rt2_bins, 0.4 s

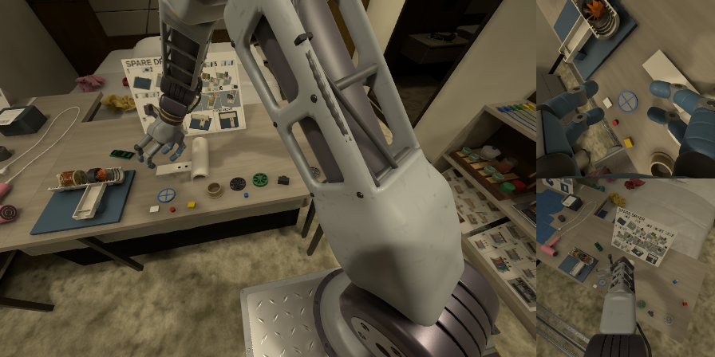R 785 423 117, -9 55 -83, 72 -54 -43, 60, tips 19 -40 142, 18 36 137, -18 36 136, -18 -36 137. Base. Camera 293 175 559, 62 -12 -78, -20 -98 0

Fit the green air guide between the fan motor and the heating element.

0 118 35 128 72 156 71 162 128 133 128 128 121 126 128 120 127 128 137 125 128 128 128
